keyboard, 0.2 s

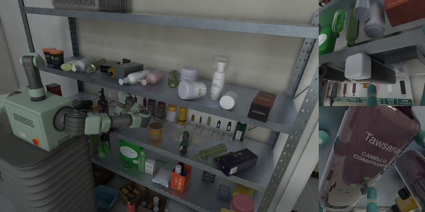R -273 755 1247, -27 96 10, -89 -29 35, 128, tips 0 -72 147, 62 36 147, -62 36 147. L -777 740 1300, 43 85 30, -85 27 45, 142, tips 0 82 147, 71 -41 147, -71 -41 147. Base. Camera 1766, 2 44 90, 100 -5 0

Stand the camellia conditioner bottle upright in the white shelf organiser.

R> l1
